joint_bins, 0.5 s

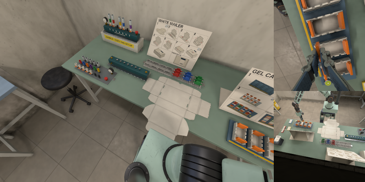R joints 82 48 36 90 -33 54 -122, 326 -456 108, -1 2 -100, 100 -4 -1, 7. Torso joints 402. Base. Camera -21 167 703, 45 25 -86, 48 -88 0

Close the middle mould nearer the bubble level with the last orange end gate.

128 138 123 121 125 125 124 0 128 128 128 128
